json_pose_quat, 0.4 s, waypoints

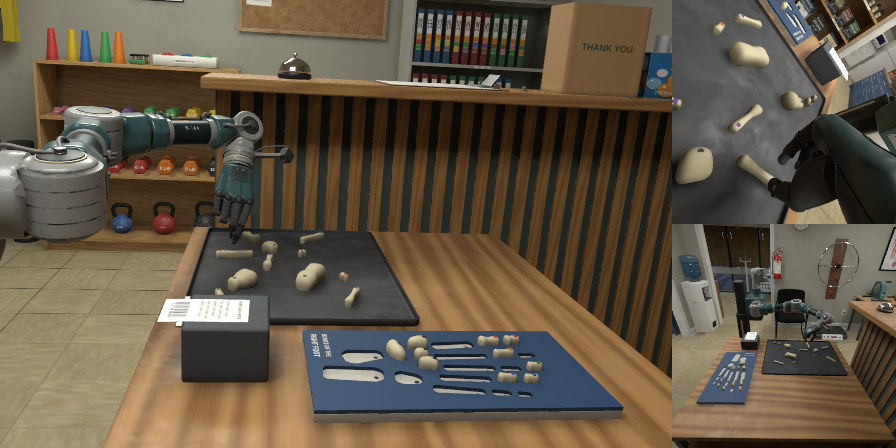R 484 -378 53, -3 19 -98, -99 -11 1, 8, tips 15 30 125, 15 64 125, 6 44 74, -10 40 66, -21 39 60. Base. Camera -770 -388 413, 96 -15 -26, -14 -99 6
{"arm": {"position": [0.484, -0.378, 0.053], "rotation": [0.062, -0.740, 0.666, 0.076], "gripper": 0.008, "thumb": [0.015, 0.030, 0.125], "index": [0.015, 0.064, 0.125], "middle": [0.006, 0.044, 0.074], "ring": [-0.010, 0.040, 0.066], "little": [-0.021, 0.039, 0.060]}, "base": [0.000, 0.000, 0.000]}

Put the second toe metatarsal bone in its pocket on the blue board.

{"arm": {"position": [0.485, -0.378, 0.041], "rotation": [0.065, -0.740, 0.665, 0.074], "thumb": [0.015, 0.030, 0.124], "middle": [0.006, 0.043, 0.074]}}
